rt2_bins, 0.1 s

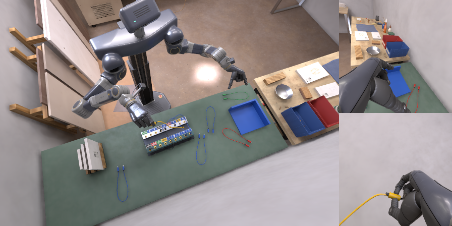R 582 -169 1427, 80 16 -57, 57 5 82, 2, tips 18 34 106, 20 56 108, 6 45 63, -10 43 56, -22 42 51. L 577 440 1268, 72 -23 -65, -30 -95 1, 72, tips 15 13 123, 15 -106 124, 6 -43 74, -10 -41 66, -22 -39 59. Base. Camera 783 -210 2131, -29 19 -94, 51 86 1

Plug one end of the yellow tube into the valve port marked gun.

0 124 125 129 128 127 128 255 128 128 128 128 128 128 128 128 128 128 128 128 128 128 128 124 125 130 129 127 128 63 128 128 128 128 128 128 128 128 128 128 128 128 128 128 128 123 122 119
